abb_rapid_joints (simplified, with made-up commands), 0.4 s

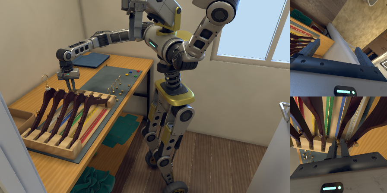R joints 77 27 -79 69 77 -91 143, 547 -162 536, 0 0 -100, 98 -19 0, 13. L joints 4 142 39 100 129 -110 22, 302 305 957, 19 35 -92, 12 92 37, 110. Torso joints 469. Base. Camera 498 940 1166, -29 -78 -56, -94 34 0
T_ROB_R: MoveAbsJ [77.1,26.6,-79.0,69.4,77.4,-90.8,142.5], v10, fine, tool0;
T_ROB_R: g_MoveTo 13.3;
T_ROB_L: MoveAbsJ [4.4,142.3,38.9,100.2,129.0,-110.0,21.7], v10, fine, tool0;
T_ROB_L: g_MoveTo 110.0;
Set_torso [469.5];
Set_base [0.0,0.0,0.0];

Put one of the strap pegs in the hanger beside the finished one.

T_ROB_R: MoveAbsJ [76.4,26.4,-79.1,68.9,77.0,-90.2,142.3], v20, fine, tool0;
T_ROB_R: g_MoveTo 0.0;
T_ROB_L: MoveAbsJ [4.2,142.4,38.9,100.1,129.0,-109.9,21.7], v10, fine, tool0;
